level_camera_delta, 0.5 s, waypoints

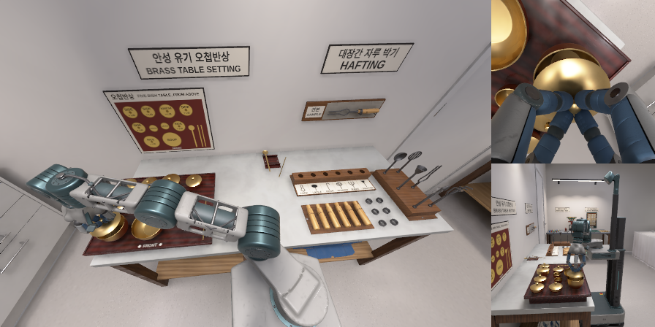R -544 591 274, -22 97 7, -97 -22 3, 10, tips 0 -14 156, 16 0 157, 0 16 156, -13 0 156. Base. Camera 778, 0 72 69, 100 0 0

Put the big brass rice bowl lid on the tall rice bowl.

R500503499500500501490t500511494i478499487m499479488r517499490 B500500500
